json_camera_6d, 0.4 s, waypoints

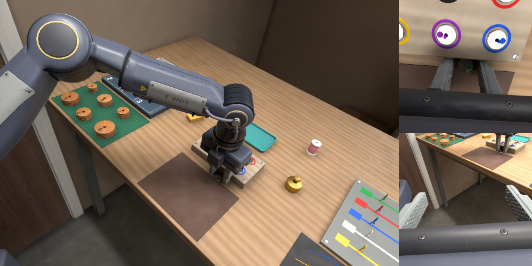R -63 332 208, -13 -49 86, 99 0 14, 110. L 51 104 660, -8 69 72, 73 53 -43, 33. Camera 536, 12 -72 -69
{"right": {"position": [-0.063, 0.332, 0.208], "rotation": [0.065, -0.873, -0.484, 0.990, -0.005, 0.141], "gripper": 0.110}, "left": {"position": [0.051, 0.104, 0.660], "rotation": [0.678, -0.488, 0.549, 0.730, 0.530, -0.431], "gripper": 0.033}}

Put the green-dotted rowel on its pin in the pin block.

{"right": {"position": [-0.064, 0.332, 0.208], "rotation": [0.064, -0.872, -0.485, 0.990, -0.006, 0.140], "gripper": 0.110}, "left": {"position": [0.051, 0.104, 0.660], "rotation": [0.678, -0.487, 0.550, 0.730, 0.531, -0.430], "gripper": 0.011}}
